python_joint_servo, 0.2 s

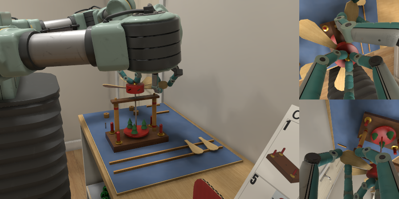R joints 96 38 -88 109 -114 76 70, 540 -70 218, 29 42 -86, -92 36 -14, 33, tips 0 -24 146, 22 10 146, -23 10 146. L joints 96 19 -80 106 -116 100 -17, 457 -32 234, 8 -28 -96, 25 -92 29, 8, tips 0 10 146, 13 -5 146, -11 -7 146. Torso joints 365. Base. Camera 179 -814 447, 37 87 -32, 92 -39 0
right.servo_j([1.679, 0.669, -1.540, 1.894, -1.987, 1.319, 1.223])
right.gripper.move(0.033)
right.move_thumb(0.000, -0.024, 0.146)
right.move_index(0.022, 0.010, 0.146)
right.move_middle(-0.023, 0.010, 0.146)
left.servo_j([1.678, 0.331, -1.403, 1.846, -2.026, 1.738, -0.303])
left.gripper.move(0.008)
left.move_thumb(0.000, 0.010, 0.146)
left.move_index(0.013, -0.005, 0.146)
left.move_middle(-0.011, -0.007, 0.146)
torso.move(0.365)
base.move(0.000, 0.000, 0.000)

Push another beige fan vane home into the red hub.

right.servo_j([1.679, 0.670, -1.540, 1.895, -1.987, 1.319, 1.224])
right.gripper.move(0.019)
right.move_thumb(0.000, -0.020, 0.145)
right.move_index(0.013, 0.006, 0.142)
right.move_middle(-0.014, 0.007, 0.143)
left.servo_j([1.679, 0.332, -1.403, 1.846, -2.026, 1.739, -0.304])
left.gripper.move(0.000)
left.move_thumb(-0.001, 0.008, 0.145)
left.move_index(0.006, -0.003, 0.143)
left.move_middle(-0.005, -0.007, 0.144)
